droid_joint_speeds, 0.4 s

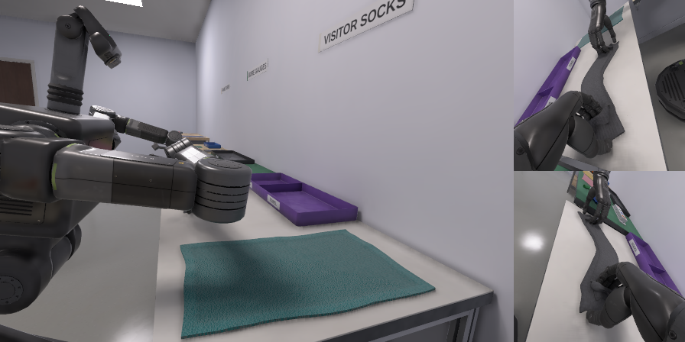R joints 93 13 -86 120 -124 65 -135, 351 134 837, 3 6 -100, 40 91 7, 53, tips 15 13 125, 21 80 125, 4 81 125, -13 80 122, -28 83 109. L joints 61 111 -66 109 140 -57 -77, 329 450 837, 4 -6 -100, -53 85 -7, 53, tips 15 -13 124, 21 -81 126, 4 -80 126, -13 -81 121, -28 -83 110. Torso joints 170. Base. Camera 321 -695 1109, 28 94 -18, 96 -28 4

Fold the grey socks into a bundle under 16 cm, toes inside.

[0.01, -0.03, 0.00, -0.04, 0.01, 0.00, 0.00, 0.68, 0.000, 0.014, 0.001, 0.000, -0.017, 0.000, 0.000, -0.017, 0.000, 0.000, -0.019, 0.000, 0.000, -0.025, 0.000, -0.01, -0.02, 0.01, 0.01, -0.02, 0.02, 0.02, 0.58, -0.001, -0.015, 0.001, 0.000, 0.017, 0.001, 0.000, 0.019, -0.001, 0.000, 0.019, -0.002, 0.000, 0.013, 0.000, -0.001, 0.000, 0.000, 0.000]
